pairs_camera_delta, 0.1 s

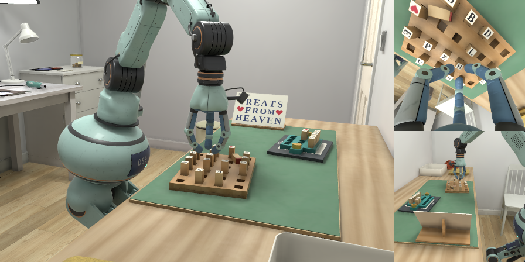R 26 37 908, -3 97 25, -12 25 -96, 25, tips 0 -20 147, 17 10 147, -18 10 147. Base. Camera 345, 3 -97 -24

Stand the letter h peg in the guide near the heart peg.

position x=-1 y=+9 z=+1 rotation rx=-0.2 ry=+0.3 rz=-0.1 grip=-1 index index_x=+0 index_y=+0 index_z=+0 middle middle_x=+0 middle_y=+0 middle_z=+0
